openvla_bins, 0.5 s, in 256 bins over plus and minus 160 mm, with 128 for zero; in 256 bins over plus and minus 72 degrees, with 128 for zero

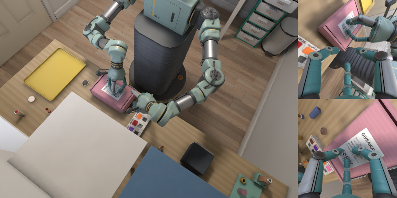R -181 -46 1031, -16 76 63, 15 -61 78, 29, tips 0 -23 147, 21 10 146, -20 10 146. L -59 -11 945, -46 -31 83, -55 -64 -54, 50, tips 0 33 146, 29 -17 146, -29 -16 147. Base. Camera 1035, 7 -38 -92

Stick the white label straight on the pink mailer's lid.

127 123 117 128 128 128 65 128 125 128 131 132 129 125 131 128 128 129 128 128 128 128 91 128 128 128 128 128 128 128 128 128 128 128 128
